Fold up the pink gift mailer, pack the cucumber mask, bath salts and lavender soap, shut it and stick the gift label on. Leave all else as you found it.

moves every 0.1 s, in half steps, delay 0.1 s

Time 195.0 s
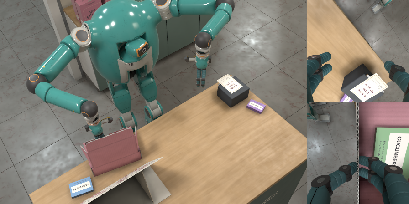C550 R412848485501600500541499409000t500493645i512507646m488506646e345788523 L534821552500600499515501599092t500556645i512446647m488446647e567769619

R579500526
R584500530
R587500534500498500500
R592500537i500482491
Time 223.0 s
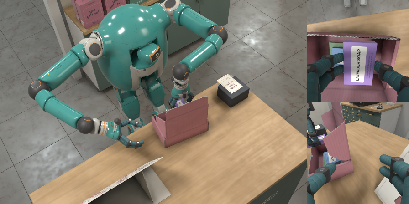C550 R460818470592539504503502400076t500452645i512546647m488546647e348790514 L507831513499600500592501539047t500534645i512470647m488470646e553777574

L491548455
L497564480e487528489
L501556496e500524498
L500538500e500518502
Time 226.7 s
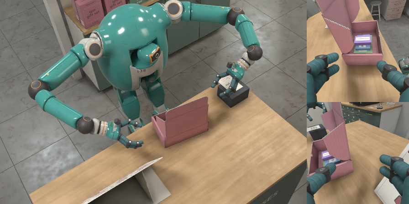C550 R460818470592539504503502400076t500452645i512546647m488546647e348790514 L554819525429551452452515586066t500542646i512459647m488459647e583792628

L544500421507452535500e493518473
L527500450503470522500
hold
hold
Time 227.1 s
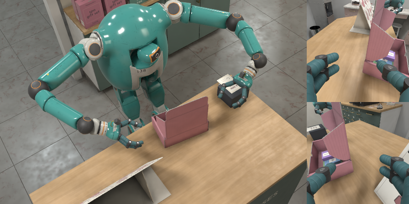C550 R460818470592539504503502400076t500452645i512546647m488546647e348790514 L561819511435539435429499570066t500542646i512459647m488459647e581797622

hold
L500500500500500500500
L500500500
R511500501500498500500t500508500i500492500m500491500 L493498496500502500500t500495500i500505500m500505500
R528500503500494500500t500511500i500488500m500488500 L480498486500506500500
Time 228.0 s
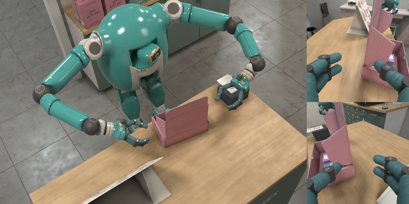C550 R466818471592539509508502400055t500462646i512535647m488535647e353794510 L557818508432539438433499574056t500537646i512464647m488464647e580798616

R542500510500490500500t500509499i500492499m500492499 L465500482500510500500t500498500i500503500m500503500
R541500514500492500500t500500501i500499500m500500501 L465500484500506500500t500494499i500504499m500504499
R534500520500494500500t500506499i500495499m500495499 L467500492500506500500t500500501i500500501m500500501
R526500522500494500500t500498500i500502500m500502500 L467500498500508500500t500501500i500500501e498496490
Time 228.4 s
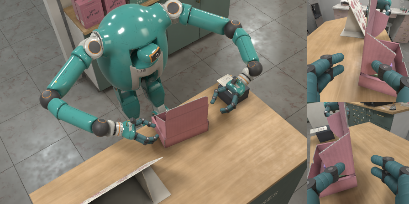C550 R477818473591539516517502401044t500469645i512530646m488530646e361797506 L548818503427539444439499579047t500532645i512468646m488468646e578799610

R522498523500492500500 L467500500500508500500i500500501
R526500522500490500500t500497501e520500489 L466500496500510500500
R532500519500488498500t500498501 L465500490500510500500i500500499m500501499
R534500514500490500500t500498501 L465500484500510500500
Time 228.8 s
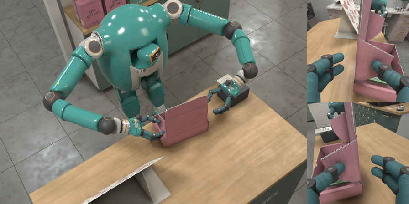C550 R483818478590539521523501403046t500468645i512531646m488531646e365798503 L541818503423539449444499583047t500532645i512468647m488467647e577799607

R527500510500492500500 L474498486500508500500
R514498505 L488498493
hold
hold
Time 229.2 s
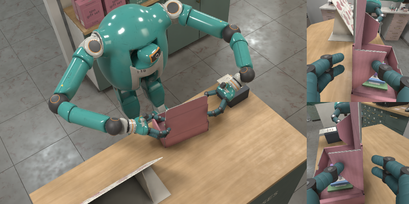C550 R488818481588539527529501404048t500467646i512531646m488532646e370800501 L535818500421539453449499586047t500533645i512468646m488469646e575799602

hold
R502500500t500509500i500492501m500492501 L498502499t500492500i500508500m500508500
R506500500t500513500i500489501m500489501 L495502495500502500500t500489500i500512500m500511500
R509502502t500513499i500488500m500488500 L492500494t500489500i500511500m500511500
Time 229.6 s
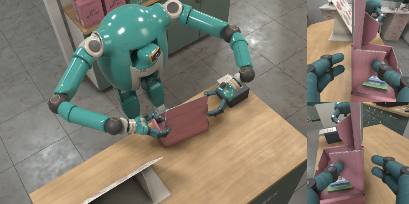C550 R488818481588539527528501404045t500468646i512530646m488531646e370799501 L535818500421539453449499586044t500531645i512469646m488470646e575799602

R509502502500498500500t500512500i500488500m500488500 L492500494t500488500i500511500m500511500
R511500501t500507498i500495499m500495499 L492500494t500497499i500501499m500501499
R511498501t500506497i500496498m500496498 L490500494500502500500t500491495i500506497m500506497
R511500503500498500500t500509496i500493497m500492497 L490500494t500484492i500511495m500512495
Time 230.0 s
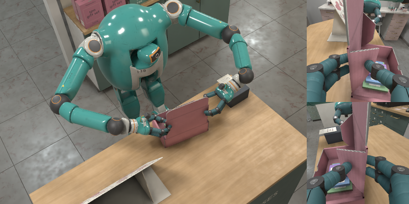C550 R490818481588539527529501404019t500482646i512518647m488518647e372800501 L534818499420539454450499586022t500520646i512481646m488481646e574799601

R513500503t500509498i500492498m500492498 L490500494
R513500503t500508498m500493498 L488500493498502500500t500486495i500513496m500514496
R511500503500498500500t500506498i500495499m500494499 L488498493i500512497m500513496
R511500503t500506498i500495499m500494499 L488498493500502500500t500491497i500511497m500512496
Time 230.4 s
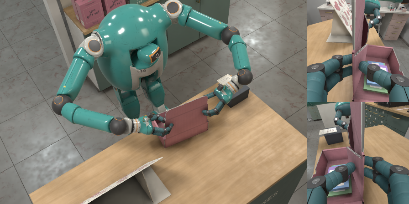C550 R492818482588539528530501405007t500488643i512512645m488513645e374800500 L532819498420539455451500587002t500508640i512489643m488488643e573800599

R513500503498498499500t500505499i500495499m500494499 L488498493500502500500t500491497m500510497
R513500503t500506499i500494499m500494498 L488498493t500491497i500508497
R512500505500498500500t500504499i500495498 L486498493500502500500t500493498i500508498m500508498
R512500505t500502500i500497499m500497499 L484498494t500495499i500506498m500507498
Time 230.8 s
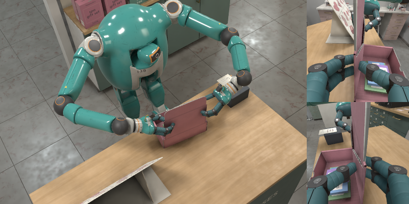C550 R494818482588539529531500405003t500491643i512511645m488511645e376801499 L531819497420539455451500587001t500508641i512491643m488490643e572800597

Rt500500501i500499500m500499500 Lt500496500i500506499m500506499
R509500504t500499501i500500501m500499500 Lt500498500i500504499m500505499
Rt500499500m500500501 L491500498498502500500t500498500i500505499
Rt500499500i500501500 Lt500499500i500503499m500503499
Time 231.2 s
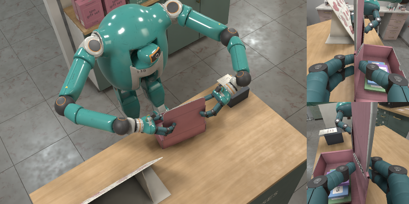C550 R495818482587539530532500405007t500488644i512512646m488512646e377801499 L529819496419539456452500588002t500509642i512490644m488490645e571800596

Rt500499501m500501500 Lt500501501i500502500m500502500
Lt500502501i500501500m500500501
Ri500501500 Lt500503502i500500501
Rm500501500 Li500499500m500499500
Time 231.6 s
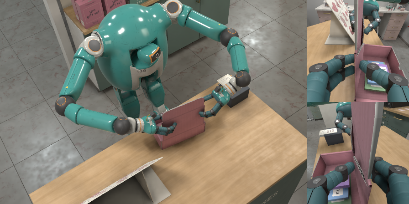C550 R496818482587539530532500405010t500486645i512513646m488513646e378801499 L529818496419539456452501588004t500511644i512490645m488489646e571800596

Lt500502501i500499500
Li500499500
Rt500500499
Lm500499500
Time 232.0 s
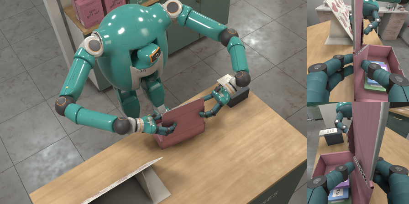C550 R496818482587539530532500405011t500486646i512514646m488514646e378801499 L529818496419539456452500588009t500514645i512487646m488488646e571800596

hold
Rt500502500i500499500m500499500
R496500499t500502500
R484500494t500501500i500499500m500499500 L500500500
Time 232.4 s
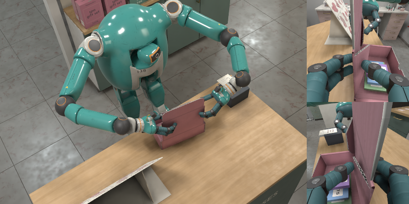C550 R496818482587539530532500405012t500485645i512514646m488514646e378801499 L529818496419539456452500588010t500514645i512487646m488486646e571800596

R472500488t500498500i500501500m500501500 L502500501t500501500i500499500m500499500
R465500484t500497500i500503500m500503500 L507500504t500503500i500498500m500498500
R461500483t500496500i500504500m500504500 L512500507t500504500i500496500m500496500
R459500484t500494500i500506500m500506500 L515500511t500507500i500494500m500494500
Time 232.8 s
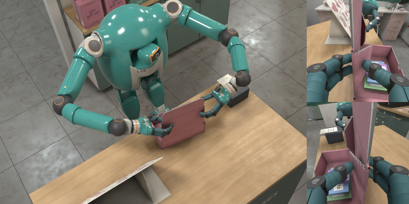C550 R492818481587539530532500405014t500484646i512515647m488515647e374801500 L529818496419539456453500588013t500515645i512486646m488486646e571800596

R457500486t500488499i500511500m500510500e472492511 L522500513t500513500i500487500m500487500e507492513
R453500485t500487499i500509500m500509500e472490511 L529500517t500513499m500490500
R450500484t500493500e472492511 L538498521t500507500i500493500
R446502481t500499500e472496511 L546502528t500501500i500498500
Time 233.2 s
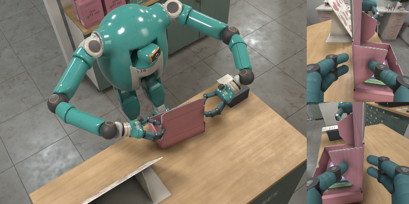C550 R481818477587539529532500405036t500472645i512525647m488525647e368800502 L534818499419539456452501588037t500528645i512474646m488474646e573799599

R445500479e472494513 L552500528
R445498479i500501500e476492512 L554498528
R454498481e480494511 L547500523t500499500
R475502490e491500504 L524502513
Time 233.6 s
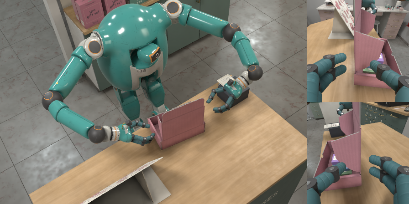C550 R471818473587539529532500405040t500470645i512527647m488527647e362798505 L544818504419539456452501588041t500530645i512472646m488472646e575798604

Re498500500 L505500503
hold
hold
hold
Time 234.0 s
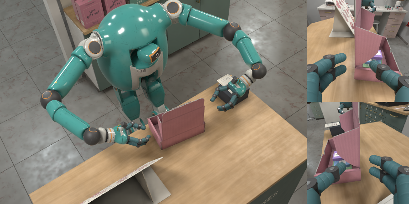C550 R466818471587539530532500405040t500471645i512528647m488528647e361798506 L548818507419539456452501588040t500529645i512472646m488472646e576798605

hold
R502500500
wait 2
R495480520480502518500t500502500i500499500m500499500
R489462538459504535500i500498500m500498500
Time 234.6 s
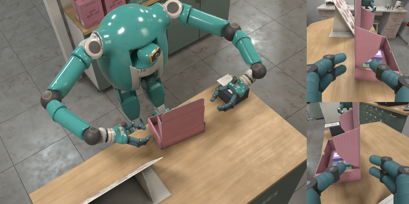C550 R466818471587539530532500405040t500471645i512528647m488528647e361798506 L548818507419539456452501588040t500529645i512472646m488472646e576798605

R487450547451506541500i500499500m500499500 L500498502500500500500
R491456548451506543500t500503500i500497500m500497500
R499464546451506543500t500500501i500499500m500501500
R507472544453506543500t500499500i500501500m500501500
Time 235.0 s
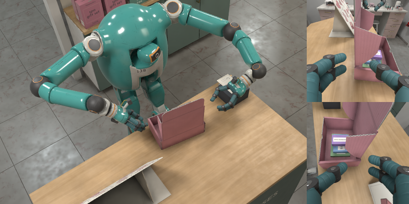C550 R463809481570572504532474409035t500474645i512526647m488525647e355779509 L548818507419539456452500588040t500529645i512472646m488472646e576798605

R519482545453508543500t500499500i500501500m500501500
R532490546451508543500
R542496545451508541500
R550500543453506541500
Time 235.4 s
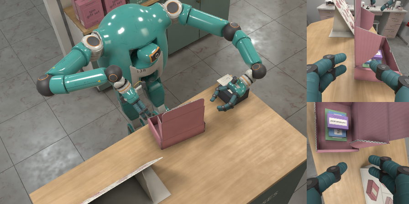C550 R468806490543585471539453420037t500472645i512526647m488527647e366771504 L548819507419539456452500588040t500529645i512472646m488472646e576798605

R555506540459506535500e652478464
R559512537466506529500e648480481
R555520529480504518500
R550524516 L500496500
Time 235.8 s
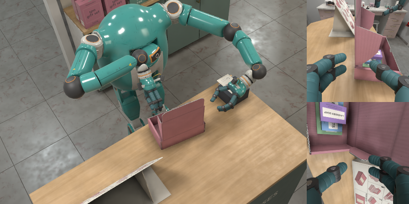C550 R479808498521581445548443434037t500472645i512526647m488527647e397768496 L548819507419539456452500588040t500529645i512472646m488472646e576799605

R529542499
R511550487500500500500
R498544482
R490530486
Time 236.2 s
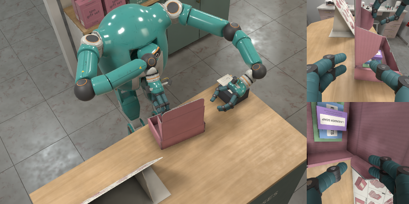C550 R485817497520580444548442434037t500472645i512526647m488527647e407772495 L548819507419539456452500588040t500529645i512472646m488472646e576798605

R485514489
R483504492
R486500493
R488500495
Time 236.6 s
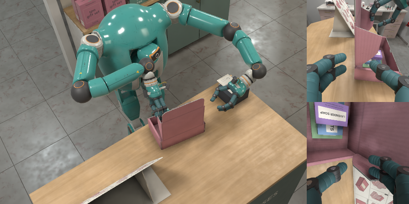C550 R482819495520580444548442434037t500472645i512526647m488527647e403774495 L548818507419539456452500588040t500529645i512472646m488472646e576798605

R491500496
hold
hold
hold
R500500500 L498512490479510489500t500492500i500508500m500508500
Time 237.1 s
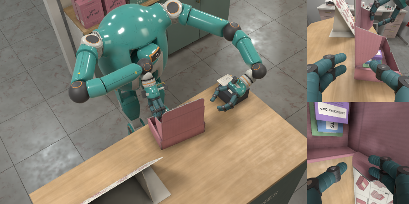C550 R480819494520580444548442434037t500472645i512526647m488527647e401774495 L548818507419539456452500588040t500529645i512472646m488472646e576798605

L496526483459522477500t500497500i500502500m500502500
R515496509 L493532479452526473500t500490497i500508498m500507498
R531488517 L495530479450526473500t500495500i500505500m500504500
R540466519499500496500 L495530479450526473500
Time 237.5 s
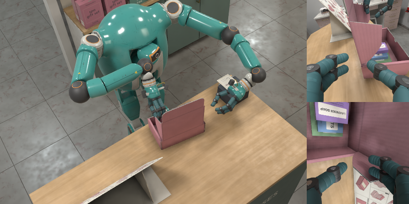C550 R480819495520580444548442434037t500472645i512526647m488527647e402774495 L547822505419539457463522590031t500524645i512476646m488476646e573802601

R537446515497502495500e537468507 L495530481452526473500i500503501m500502501
R534432512496504493500 L493528479451526471500t500497500i500502500m500502500
R531428509496504491500 L493528479449526471500t500489496i500508497m500508497
R533430506496504491500e525446516 L495530479450526473500t500498500i500502500m500501500e479506472
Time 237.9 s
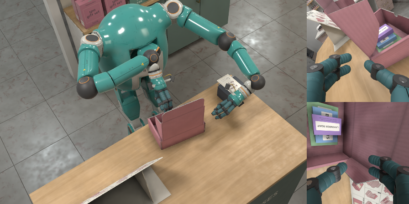C550 R489809499522579442545439435037t500472645i512526647m488527647e411768496 L546829499419540458492563577021t500519645i512481646m488480646e568806594

R538432503496504491500e526440520 L495532479452524475500t500503501i500499501m500500501
R548436500496504491500e534456518 L488532476452524475500
R554446495496504491500 L477534475457522476500
R560456485496504491500 L464540472469516483500
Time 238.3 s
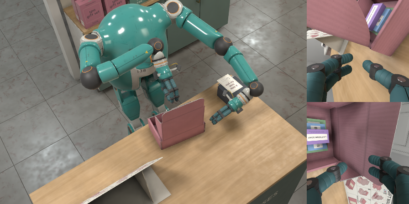C550 R498794500525575439539434435037t500472645i512526647m488527647e417758500 L544836495419541459519586548018t500518645i512483647m488482646e563808588

R565460481496504491500 L451540471483508490500
R567464479496504491500 L442540473493504496500
R565470481496504491500 L441536478
R554488484496502493500 L449532484
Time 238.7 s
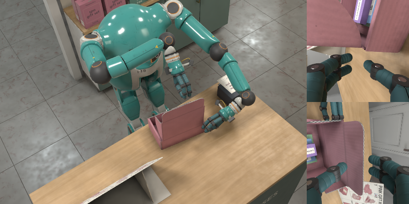C550 R512784496528572436532430436037t500472645i512526647m488527647e428755504 L534845489419541459530590532019t500519645i512483647m488482647e557812583

R540508488497502495500 L454526491
R521526493 L465516499
R505536497 L474508504
R500540500e497516495 L487504505
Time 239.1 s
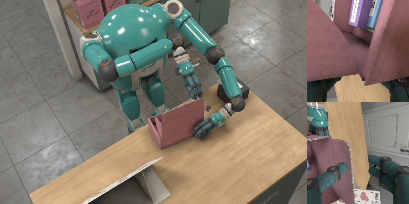C550 R521785493529569434528428437037t500472645i512526647m488527647e434757506 L524851486419541459530590532019t500519645i512482647m488482647e554817582

R500538502e497514495
R500524500
R500512500500500500500
hold
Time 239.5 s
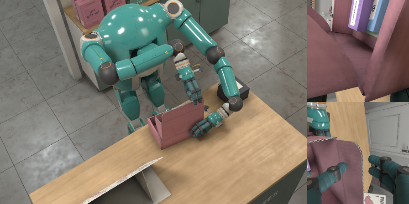C550 R521793493529569434528428437037t500472645i512526647m488527647e434760505 L522851487419541459530590532019t500519645i512482647m488482647e554818584

hold
hold
hold
R496476507
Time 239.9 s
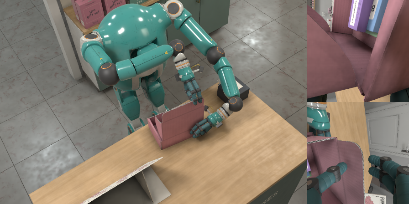C550 R521792493530569434528428437037t500472645i512526647m488527647e434760505 L522851487419541459530590532019t500519645i512482647m488482647e554818584

R489456521502500500500 Lt500501501
R481464546508502498500
R474490562512504497500
R477524557513504495500e497504497
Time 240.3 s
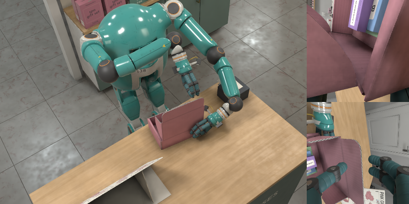C550 R519786498530570436527429435037t500472645i512526647m488527647e434757505 L522851487419541459530590532020t500520646i512482647m488482647e554818584

R484554541513504495500 Lt500499499
R490574525512504497500
R496580517512504497500
R497582513512504497500
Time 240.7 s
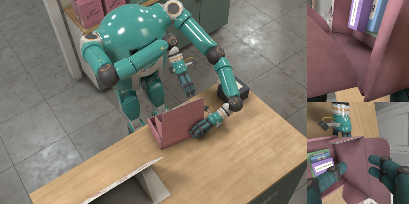C550 R515798509531576442523435427037t500472645i512526647m488527647e433761504 L522851487419541459530590532019t500519645i512482647m488482647e554818584

R499578511510502498500
R502572510506502499500e503536495
R508562506
R514542505
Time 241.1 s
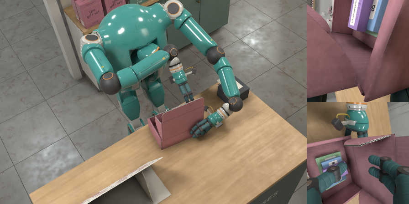C550 R515815511531578446520439423037t500472645i512526647m488527647e434771502 L522851487419542459530590532019t500519645i512482647m488482647e554818584

R516526506
R516510506
R514502507
R514500507 Lt500501501
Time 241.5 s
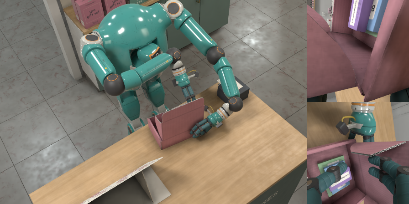C550 R519820512531578446520439423037t500472645i512526647m488527647e437774503 L522851487419541459530590532019t500519645i512482647m488482647e554818584

R512500505
R507498502
R500496500
R481480490
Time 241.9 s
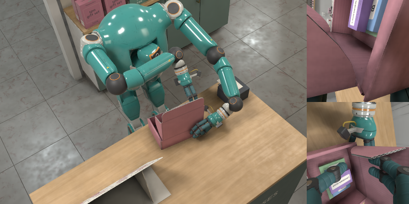C550 R521820513531578446520439423037t500472645i512526647m488527647e439775504 L522851487419541459530590532020t500520646i512482647m488482647e554818584

R465456482498498500500 Lt500500499
R472420480492498502500
R490394484490498502500e487434507 Lt500499499
R500384485491496504500e494428516
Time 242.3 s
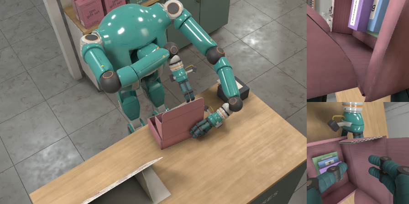C550 R515807509531577443521437426037t500472645i512526647m488527647e434769502 L522851487419541459530590532020t500520645i512482647m488482647e554818584

R503384481489496505500e497436519
R514402457486496503500e498450517
R525434434484494504500
R527484433487494505500 Lt500500501
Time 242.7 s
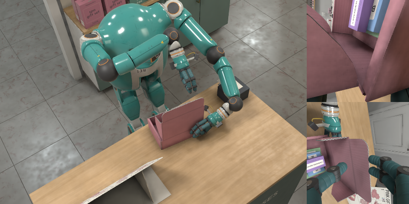C550 R517784502530572438526431432037t500472645i512526647m488527647e433755506 L522851487419541459530590532019t500519645i512482647m488482647e554818584

R520524450490496502500
R510550475494498501500
R502554493
R500536500
